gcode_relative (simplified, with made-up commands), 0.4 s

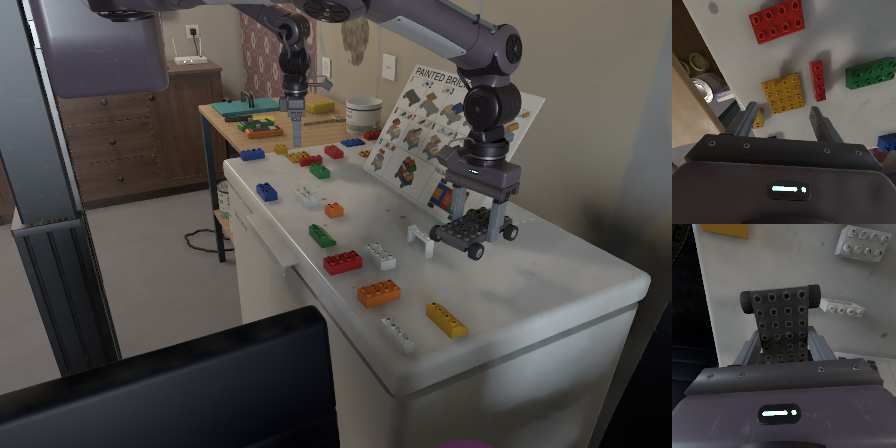R 548 -447 89, 1 0 -100, -23 97 0, 63. L 500 232 61, 0 0 -100, -36 -93 0, 76. Base. Camera 6 -997 475, 40 79 -46, 89 -45 0

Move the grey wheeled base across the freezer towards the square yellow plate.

T1 G91 G1 X-0.8 Y109.9 Z3.3 A-0.3 B0.4 C20.3 S52.0
T2 G91 G1 X1.0 Y0.4 Z-0.6 A0.3 B0.0 C33.8 S76.0
